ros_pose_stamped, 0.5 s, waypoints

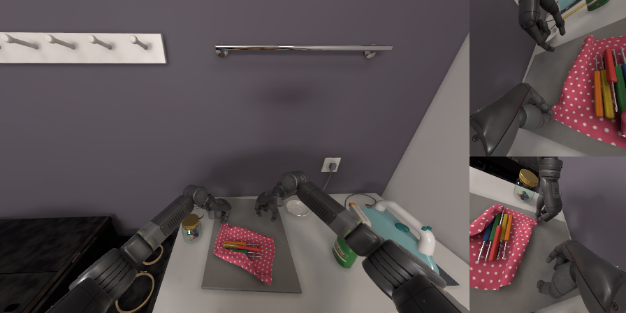R 584 -110 294, -7 -10 -99, 52 84 -12, 26, tips 15 18 124, 15 75 125, 6 44 74, -10 40 66, -21 39 59. L 598 76 239, 0 0 -100, -59 81 0, 0, tips 12 -43 125, 17 -50 125, 6 -45 63, -10 -43 56, -22 -42 51. Base. Camera 95 3 821, 89 4 -45, 4 -100 0
right_pose: {position: {x: 0.5840, y: -0.1100, z: 0.2941}, orientation: {x: -0.272, y: -0.960, z: 0.059, w: 0.019}}
right_gripper: {position: 0.0260}
right_thumb: {thumb_x: 0.0150, thumb_y: 0.0183, thumb_z: 0.1242}
right_index: {index_x: 0.0152, index_y: 0.0749, index_z: 0.1252}
right_middle: {middle_x: 0.0062, middle_y: 0.0437, middle_z: 0.0738}
right_ring: {ring_x: -0.0100, ring_y: 0.0398, ring_z: 0.0660}
right_little: {little_x: -0.0210, little_y: 0.0387, little_z: 0.0593}
left_pose: {position: {x: 0.5977, y: 0.0758, z: 0.2391}, orientation: {x: 0.309, y: -0.951, z: 0.001, w: 0.000}}
left_gripper: {position: 0.0000}
left_thumb: {thumb_x: 0.0115, thumb_y: -0.0428, thumb_z: 0.1245}
left_index: {index_x: 0.0170, index_y: -0.0504, index_z: 0.1254}
left_middle: {middle_x: 0.0064, middle_y: -0.0448, middle_z: 0.0631}
left_ring: {ring_x: -0.0100, ring_y: -0.0429, ring_z: 0.0560}
left_little: {little_x: -0.0220, little_y: -0.0418, little_z: 0.0509}
base: {forward: 0.0000, left: 0.0000, turn_left: 0.000}

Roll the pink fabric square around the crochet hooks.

right_pose: {position: {x: 0.5596, y: -0.1132, z: 0.2971}, orientation: {x: -0.442, y: -0.894, z: 0.064, w: 0.032}}
right_gripper: {position: 0.0261}
right_thumb: {thumb_x: 0.0150, thumb_y: 0.0181, thumb_z: 0.1245}
right_index: {index_x: 0.0151, index_y: 0.0740, index_z: 0.1252}
right_middle: {middle_x: 0.0060, middle_y: 0.0432, middle_z: 0.0743}
right_ring: {ring_x: -0.0100, ring_y: 0.0397, ring_z: 0.0661}
right_little: {little_x: -0.0212, little_y: 0.0386, little_z: 0.0599}
left_pose: {position: {x: 0.5979, y: 0.0762, z: 0.2379}, orientation: {x: 0.309, y: -0.951, z: 0.000, w: 0.000}}
left_thumb: {thumb_x: 0.0164, thumb_y: -0.0586, thumb_z: 0.1190}
left_index: {index_x: 0.0198, index_y: -0.0353, index_z: 0.1192}
left_middle: {middle_x: 0.0065, middle_y: -0.0449, middle_z: 0.0630}
left_ring: {ring_x: -0.0100, ring_y: -0.0431, ring_z: 0.0559}
left_little: {little_x: -0.0213, little_y: -0.0410, little_z: 0.0514}
base: {forward: 0.0001, left: 0.0000, turn_left: 0.000}
